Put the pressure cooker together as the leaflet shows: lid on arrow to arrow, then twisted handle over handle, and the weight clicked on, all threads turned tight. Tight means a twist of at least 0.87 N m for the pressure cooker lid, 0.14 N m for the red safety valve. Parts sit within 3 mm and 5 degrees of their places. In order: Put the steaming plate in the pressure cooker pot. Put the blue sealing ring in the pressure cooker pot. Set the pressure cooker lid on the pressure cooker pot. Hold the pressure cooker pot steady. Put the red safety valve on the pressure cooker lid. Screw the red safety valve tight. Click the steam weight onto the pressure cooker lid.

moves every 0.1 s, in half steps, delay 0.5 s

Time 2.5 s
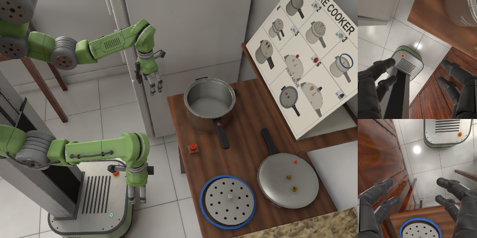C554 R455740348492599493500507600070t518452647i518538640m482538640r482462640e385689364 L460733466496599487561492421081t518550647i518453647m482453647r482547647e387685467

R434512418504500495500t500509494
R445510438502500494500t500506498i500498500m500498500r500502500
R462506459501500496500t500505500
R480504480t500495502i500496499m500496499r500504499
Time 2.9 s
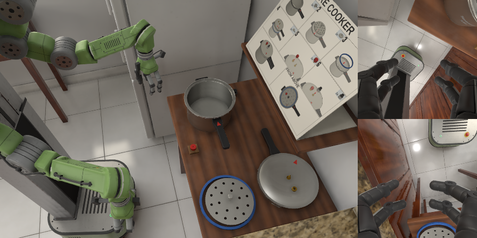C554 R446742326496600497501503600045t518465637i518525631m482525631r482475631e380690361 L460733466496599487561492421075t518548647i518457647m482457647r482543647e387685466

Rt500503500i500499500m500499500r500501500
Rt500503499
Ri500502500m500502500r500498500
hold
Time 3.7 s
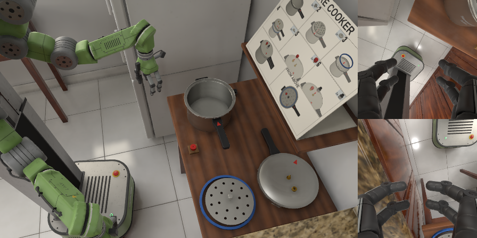C554 R435744311500600500501500600030t518477631i518522630m482522630r482478630e376691361 L460733466496599487561492421076t518546647i518455647m482455647r482546647e387685466

hold
L497500500
R497498500
B502499502
B509497510
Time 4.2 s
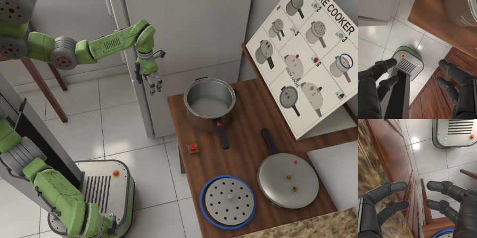C554 R434744311500600500501500600030t518477630i518523630m482523630r482477630e376691361 L460733466496599488561492421076t518546647i518455647m482455647r482546647e387685466

B519493520
B529490530
B538487539
B546485548
B551483553
L502500501 B555482557
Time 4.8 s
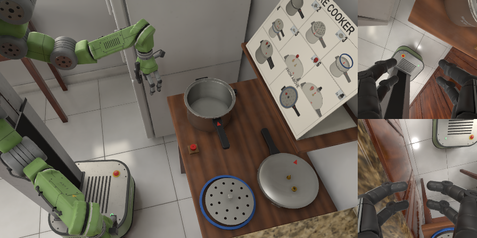C554 R437744312501600500499500600030t518477630i518523630m482523630r482477630e381691361 L460733467497599487562492422076t518546647i518455647m482455647r482546647e389685466

B557482559
B556482559
B554483557
B550484553
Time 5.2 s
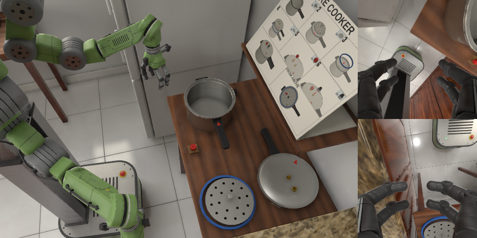C554 R468744318500600500486500599030t518477630i518523630m482523630r482477630e408691360 L471733475498599487572492431076t518546647i518455647m482455647r482546647e401685465

B545485547
B538487540
B530490532
B520493521
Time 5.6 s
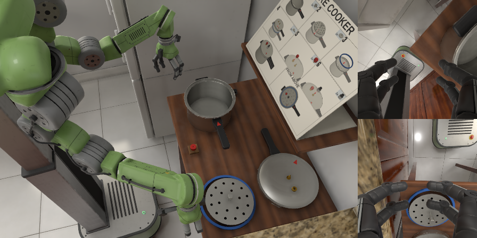C554 R508744333500600500469500595030t518477630i518523630m482523630r482477630e441691364 L484733489500599487583492444076t518546647i518455647m482455647r482546647e416685467

B509496510
hold
hold
hold
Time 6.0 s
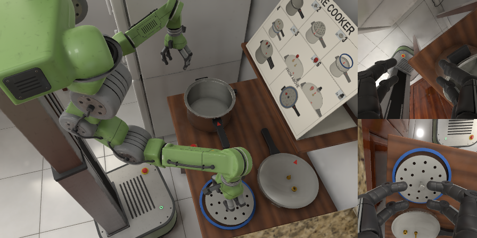C554 R536744350500600500457500590030t518477630i518523630m482523630r482477630e463691371 L492733501502599487589493456076t518546647i518455647m482455647r482546647e425685469

hold
hold
hold
hold
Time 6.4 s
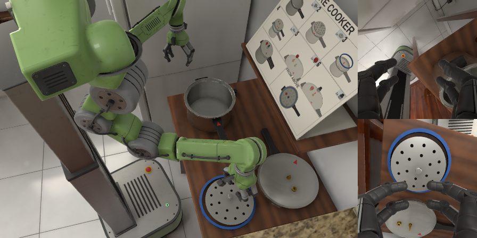C554 R541744354500600500454500589030t518477630i518523630m482523630r482477630e466691372 L492733503502599487591492458076t518546647i518455647m482455647r482546647e427685469

hold
hold
hold
R500506500e503506500 L500506500e502506501
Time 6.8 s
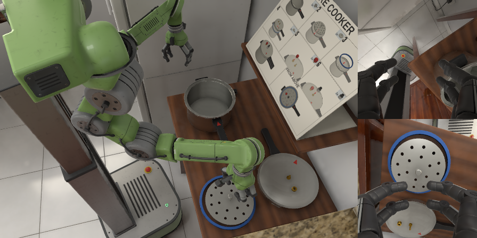C554 R541744354500600500454500589030t518477630i518523630m482523630r482477630e467691371 L492733503502599487591492458076t518546647i518455647m482455647r482546647e427685470

R500520500e503522500 L500522500e502522501
R499536502e500538500 L500536500e500538500
R497546500e500544500 L497544500e500544500
R498544499e500544500 L497542500e500544500
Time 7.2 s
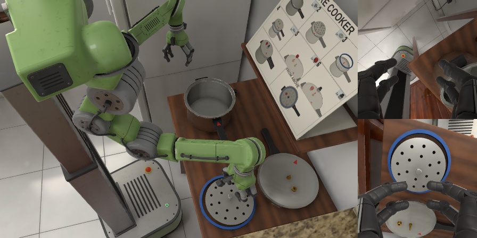C554 R541744354500600500454500589030t518477630i518523630m482523630r482477630e467691371 L492733503503599487591492458076t518546647i518455647m482455647r482546647e427685470

R498534499e500538500 L497534500e500538500
R497518500e500524500 L497520500e502524501
hold
hold
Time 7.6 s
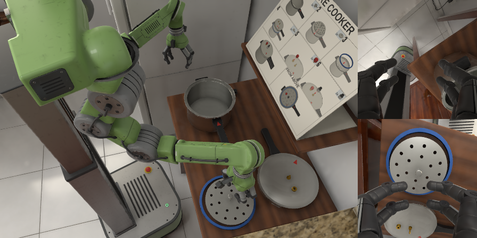C554 R541750354500600500454500589030t518477630i518523630m482523630r482477630e467698371 L492739503502599487591492458076t518546647i518455647m482455647r482546647e427692470

L498500499499498502500
L504502495496490510500
L508502491494482516500
L509502492494480519500
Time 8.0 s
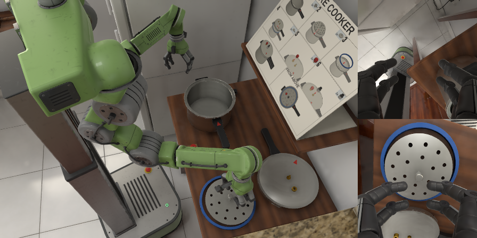C554 R541756354500600500454500589030t518477630i518523630m482523630r482477630e467703371 L492745503503599487591492458076t518546647i518455647m482455647r482546647e427697470

L508504494494484519500
L504502495495490512500
hold
hold
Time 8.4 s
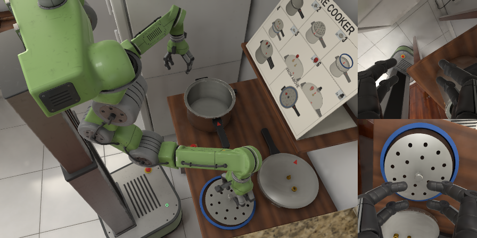C554 R541756354500600500454500589030t518477630i518523630m482523630r482477630e467703371 L493746503498599485593496463076t518546647i518455647m482455647r482546647e431696471

R496524502t500502500i500498500m500498500r500502500 L496498499501500498500
R495548503t500503499i500496499m500496499r500504499
R497552503t500502500i500498500m500498500r500502500
R499540502t500503499i500495498m500495498r500505498
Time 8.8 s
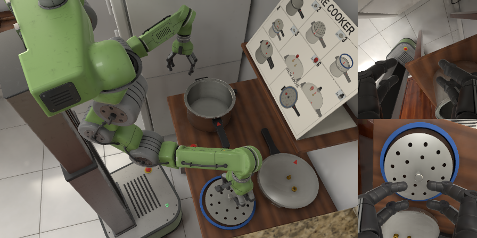C554 R542756354500600500454500589030t518477630i518523630m482523630r482477630e467703371 L494746501489598481596505473076t518546647i518455647m482455647r482546647e435694474

R497522500t500506498i500490496m500490496r500510496
R497506500t500499500i500499500m500499500r500501500
Rt500498501i500504502m500504502r500496502
Ri500506503m500506503
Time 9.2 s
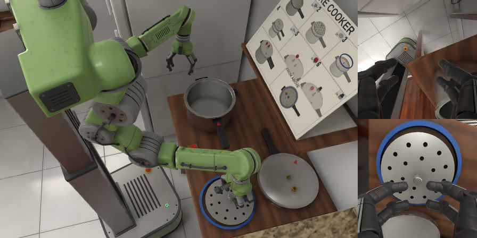C554 R541763354500600500454500589026t518479630i518521630m482521630r482479630e466706372 L494746501490598481596505473076t518546647i518455647m482455647r482546647e435694473

Rt500502501i500499502m500498502r500502502
R498500499500498500500t500506501i500496501
Rt500506500i500495500m500495500r500505500
R498498499t500505500i500494500m500494500r500505500
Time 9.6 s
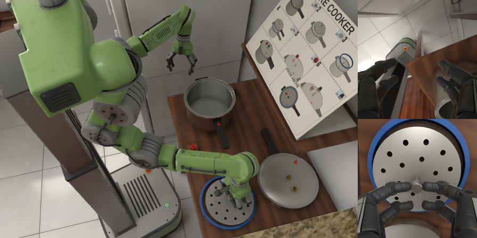C554 R541767355500600500454500589021t518481630i518517629m482517629r482483629e466707372 L494746501490598481596505473076t518546647i518455647m482455647r482546647e435694473

Rt500498500i500494500m500495500r500505500
Rt500498500i500499499m500498500r500503500
R498498499500498500500t500505496i500490494m500492495r500508495
Rt500513492i500483488m500484489r500516489
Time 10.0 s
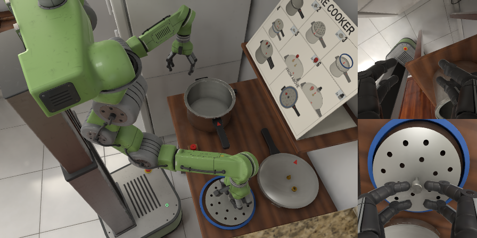C554 R541767355500600500453500588017t518484631i518517631m482516631r482484631e466707372 L494746501490598481596505473076t518546647i518455647m482455647r482546647e435694473

R498500499500500500500t500517488i500477483m500479484r500520484
Rt500516490i500478485m500485489r500515489
R499496502500502500500t500517491i500476485m500483489r500517489
R499496502t500516491r500516490
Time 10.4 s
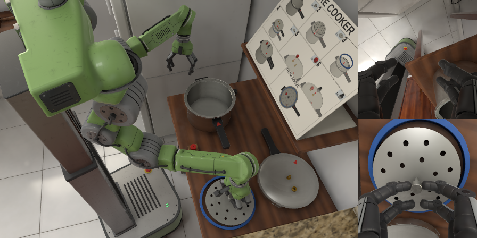C554 R541767354500600500453500588015t518483631i518514631m482512631r482488631e466707372 L494746501490598481596505473076t518546647i518455647m482455647r482546647e435694473

R498494499t500514492i500477486m500485491r500515491
R498478499t500513492i500478487m500487492r500513492
R503458497t500511493i500480488m500489493r500511493
R516432490499498502500t500510494i500482490m500490494r500509495
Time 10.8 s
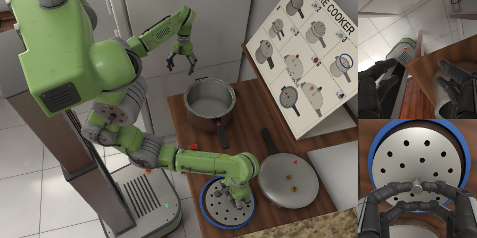C554 R541767354500600500453500588011t518486629i518513630m482505626r482494626e466707372 L494746501490598481596505473076t518546647i518455647m482455647r482546647e435694473

R532412485497498503500t500509495i500484491m500492495r500508496
R548408497495496506500m500493496r500507496
R555418522492492509500t500509495i500485492
R541434562492492509500t500508495i500486492m500494496r500506497
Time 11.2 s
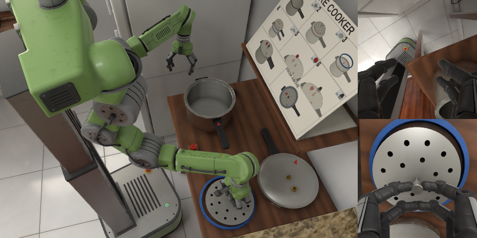C554 R541764354500600500454500589011t518487630i518513631m482505627r482495627e466706372 L494746501490598481596505473076t518546647i518455647m482455647r482546647e435694473

R522444596493492505500
R503456615493494502500
R491464620493496502500r500505497
R484470622496496502500
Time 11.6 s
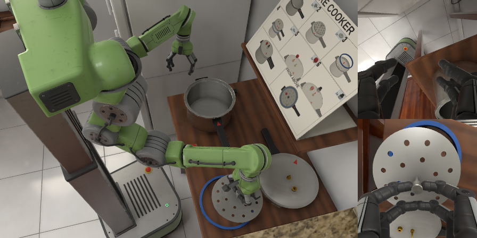C554 R549747353497600497451501587011t518486631i518513631m482506628r482494627e478697370 L494746501490598481596505473076t518546647i518455647m482455647r482546647e435694473

R484474619497496503500
R481478619499496502500
R478478619499496502500
R477480618499498502500
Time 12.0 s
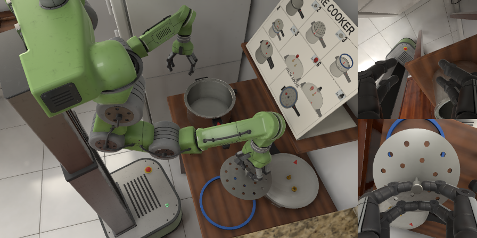C554 R553736374494599491447505585011t518486631i518513631m482506628r482494627e482692376 L494746501490598481596505473076t518546647i518455647m482455647r482546647e435694473

R475482619500500500500
R471486618501500498500
R468486618
R464490617504502498500e507486546
